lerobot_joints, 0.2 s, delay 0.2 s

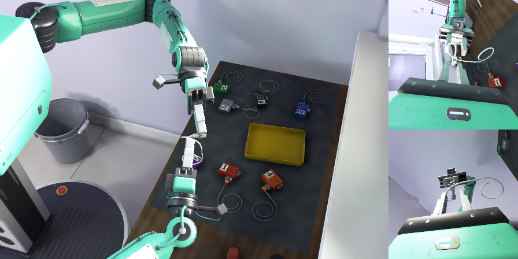R joints 55 30 -68 89 -6 48 -9, 577 48 191, -15 93 32, -15 30 -94, 32. L joints 68 56 -70 116 94 -27 -105, 594 93 204, 40 -85 -34, -15 30 -94, 19. Torso joints 523. Camera 797 -540 941, -22 64 -74, 96 28 -4
{"right_j1.pos": 54.9, "right_j2.pos": 29.6, "right_j3.pos": -68.0, "right_j4.pos": 88.9, "right_j5.pos": -6.2, "right_j6.pos": 48.4, "right_j7.pos": -9.3, "right_grip.pos": 29, "left_j1.pos": 67.5, "left_j2.pos": 55.9, "left_j3.pos": -69.7, "left_j4.pos": 116.5, "left_j5.pos": 94.1, "left_j6.pos": -27.3, "left_j7.pos": -105.4, "left_grip.pos": 17, "t1.pos": 523.5}

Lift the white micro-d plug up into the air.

{"right_j1.pos": 54.9, "right_j2.pos": 29.6, "right_j3.pos": -68.0, "right_j4.pos": 88.9, "right_j5.pos": -6.2, "right_j6.pos": 48.4, "right_j7.pos": -9.3, "right_grip.pos": 29, "left_j1.pos": 67.6, "left_j2.pos": 55.9, "left_j3.pos": -69.7, "left_j4.pos": 116.5, "left_j5.pos": 94.1, "left_j6.pos": -27.4, "left_j7.pos": -105.4, "left_grip.pos": 0, "t1.pos": 523.5}
